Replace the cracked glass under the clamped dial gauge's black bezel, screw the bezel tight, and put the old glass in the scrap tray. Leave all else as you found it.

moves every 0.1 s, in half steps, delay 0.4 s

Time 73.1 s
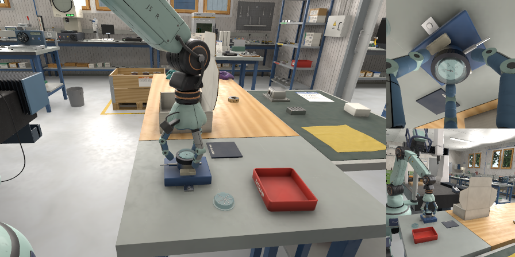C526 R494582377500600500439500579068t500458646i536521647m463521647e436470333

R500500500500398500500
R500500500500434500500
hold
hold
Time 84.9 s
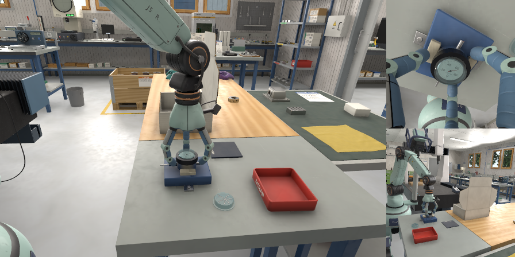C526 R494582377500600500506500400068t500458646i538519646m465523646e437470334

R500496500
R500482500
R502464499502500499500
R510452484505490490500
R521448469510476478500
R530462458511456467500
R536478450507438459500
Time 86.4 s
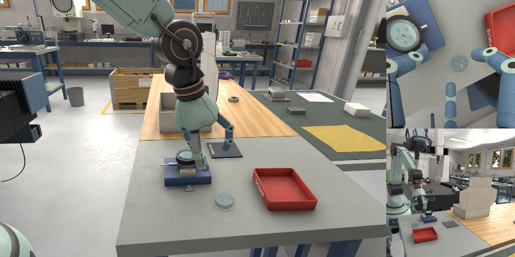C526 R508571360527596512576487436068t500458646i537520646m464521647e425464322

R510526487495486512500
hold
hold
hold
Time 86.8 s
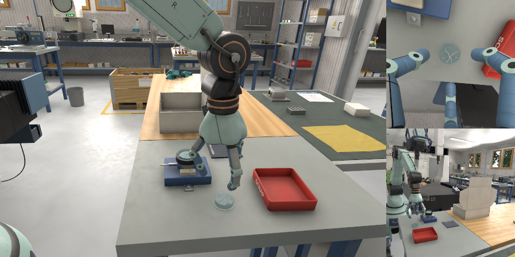C526 R516579351505600502598495483068t500458646i537520646m464521647e441471326

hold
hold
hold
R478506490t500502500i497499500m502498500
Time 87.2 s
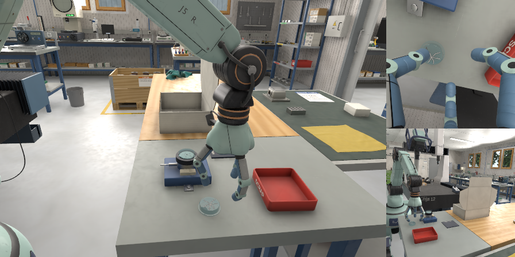C526 R516582349499600500599501489068t500458646i537520646m464521647e446474327

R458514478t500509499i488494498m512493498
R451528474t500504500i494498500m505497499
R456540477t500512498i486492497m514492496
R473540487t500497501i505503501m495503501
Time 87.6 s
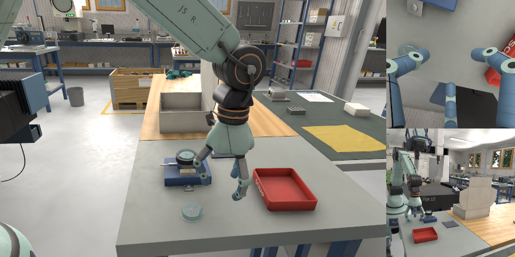C526 R517582350500600500599500489068t500458646i537520646m464521647e446474327

R488530495t500495501
R496522498
R499520498
R500520500t500492502
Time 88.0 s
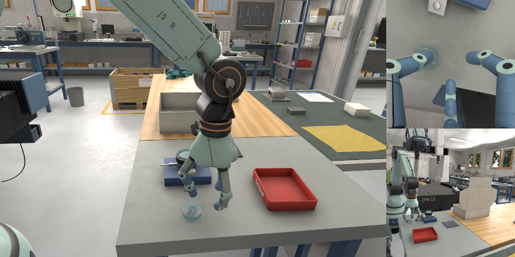C526 R507588345500600500599500489050t500465646i528516645m472516645e442471325

Rt500491503
Rt500490503
Rt500489504
R497516500t500488504
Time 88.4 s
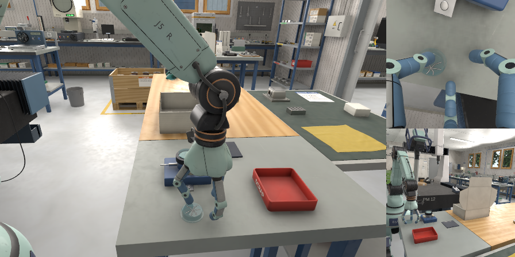C526 R506591344499600500599501489058t500466644i534519646m466519646e443472326

R497500500t500487504
R497482500t500486504
R500460500t500492502
R500446500t500503499
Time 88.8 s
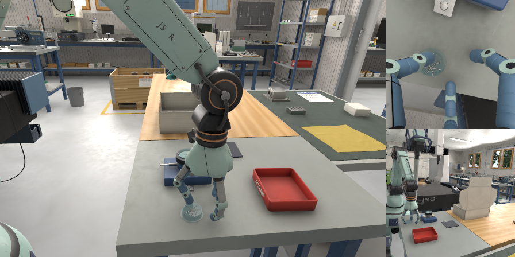C526 R506591344498600501599502489060t500465644i534520646m466520646e443472326

R500464500t500507498
Rt500507498
R501498502t500504499
Rt500502500
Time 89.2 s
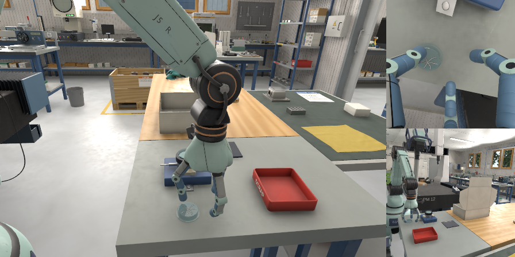C526 R506587344499600500599501489069t500452648i534520646m466520646e440471325

R496500498
R479508491
R463516484
R459530486
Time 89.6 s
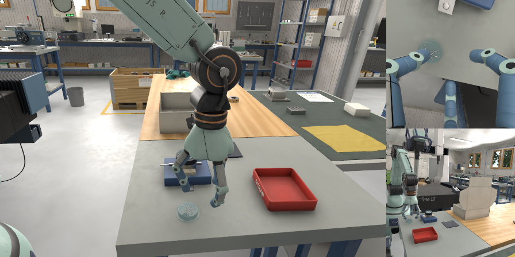C526 R506582344500600500599500489064t500459646i534520646m466520646e437469324

R465540487
R481538493
R492530497
R497522500
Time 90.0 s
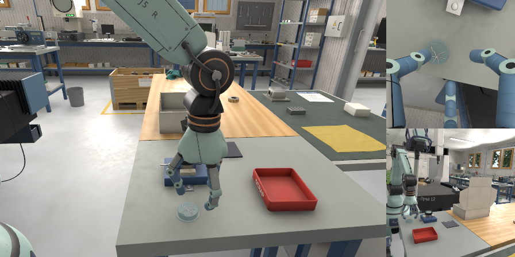C526 R501584342500600500599500489063t500460647i534520646m466520646e435468323

R500514500
hold
hold
hold
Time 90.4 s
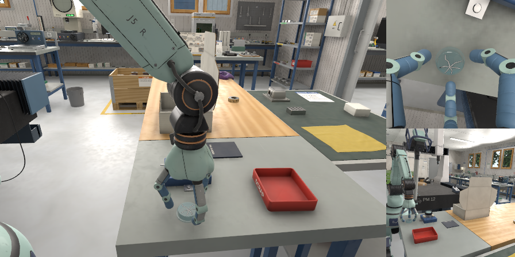C526 R496591341500600500599500489063t500460647i534520646m466520646e436468324

Rt500505500i496498500m504498500
hold
Rt500505500m504498500
Rt500505500i496498500m504498500
Rt500505500i496498500m504498500
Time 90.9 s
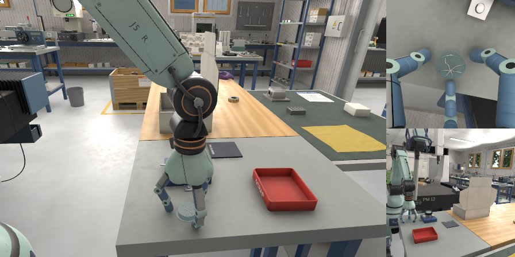C526 R496593341500600500599500489063t500460647i534520646m466520646e437469324

Rt500505500m504498500
Rt500505500i497498500m504498500
Rt500505500i497498500m504497500
Rt500505500i497498500m504497500
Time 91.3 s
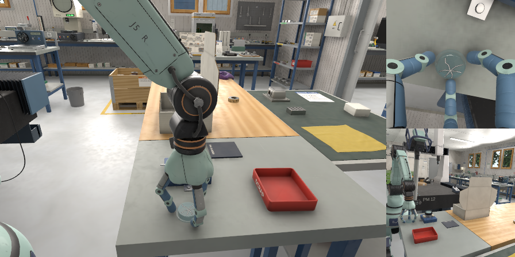C526 R496593341500600500599500489051t500467647i529517646m471517646e437469324

Rt500501500i499499500m501499500
Rt500505498i493496498m507496498
Rt500510496i487492495m513492494
Rt500513494i484490493m517490492
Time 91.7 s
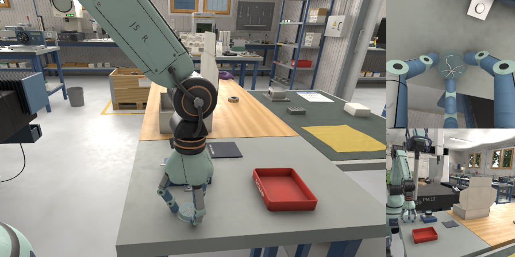C526 R496593341500600500599500489042t500473647i526515646m475515647e437469324

Rt500513495m516491493
Rm515491493
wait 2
R500488500
R503474500500500497500
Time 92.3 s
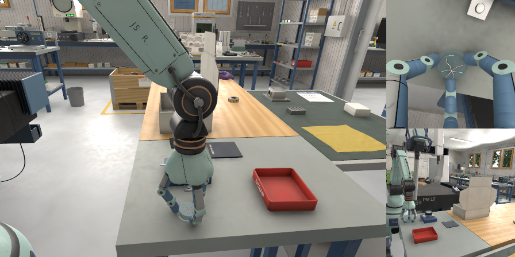C526 R496593341500600500599500489039t500474646i525515646m477514646e437469324

R514456504502500490500
R530444511506498482500
R550448518509496468500
R565462523510494460500
R579476527509492461500
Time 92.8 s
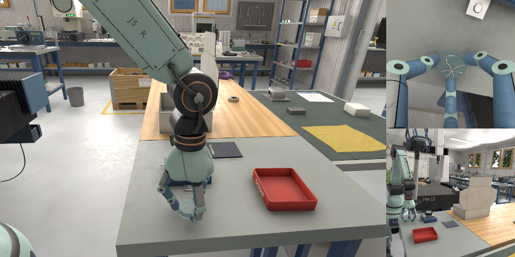C526 R497590341501600500599500489039t500474646i525515646m477514646e435468323

R591484532507490468500
R597490536503490482500
R599496536498490494500
R598500534493490514500
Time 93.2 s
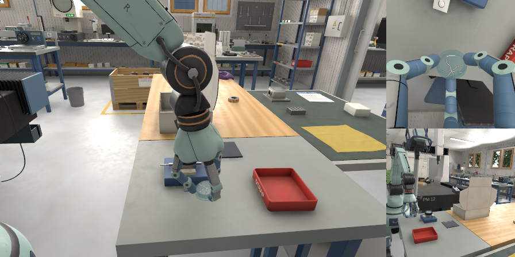C526 R507580344521597506597479491039t500474646i525515646m477514646e428465321

R597504533488490529500
R591506530487492535500
R583508529487494537500
R571508524491496529500
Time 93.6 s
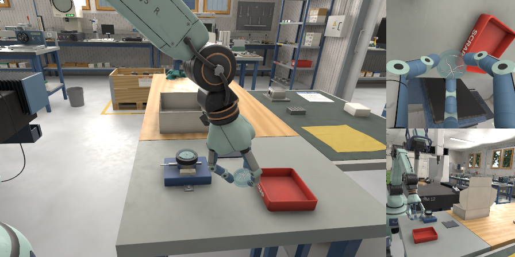C526 R528577352534593510594466497039t500474646i525515646m477514646e438469325

R561510522494498518500
R540506513498500510500
hold
R503498500
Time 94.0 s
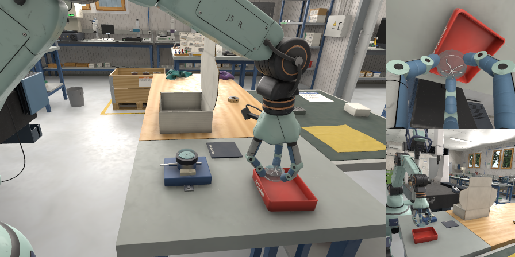C526 R547579358509600503599491505039t500474646i525515646m477514646e462488332

hold
hold
R502518499
R500542497
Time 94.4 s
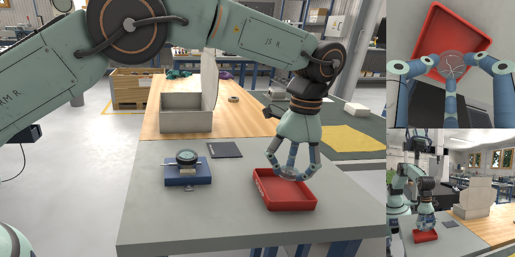C526 R555580361499600500600501506039t500474646i525515646m477514646e473504336

R500552497
R502546499
R502532499
R500522500
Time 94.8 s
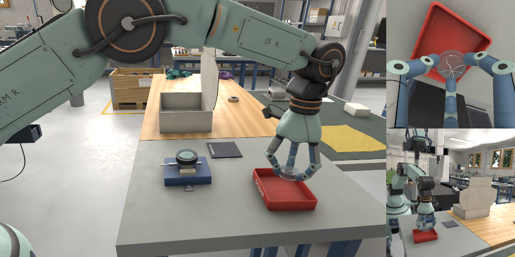C526 R555581361500600500600500506039t500474646i525515646m477514646e473503336

R500510500
hold
R500500500
hold
